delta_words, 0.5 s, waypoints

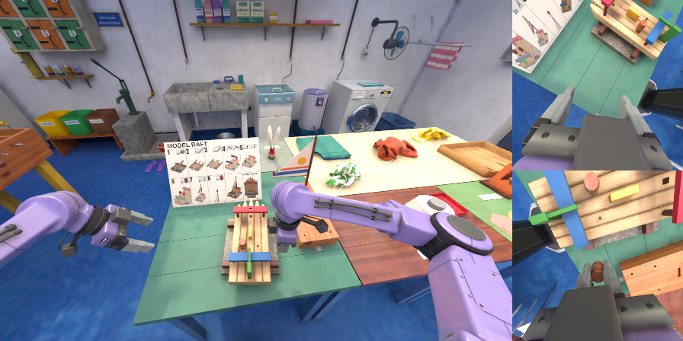R 83 513 265, 1 100 -1, 9 1 100, 23. L -326 470 274, 47 84 25, 46 0 -89, 84. Base. Head -2 39. Camera 655, 0 63 77, 100 0 0

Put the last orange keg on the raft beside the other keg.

R left 77 down 26 away 27 ccw 5 tipleft 1 close 23 L right 0 tipaway 0 B500500500
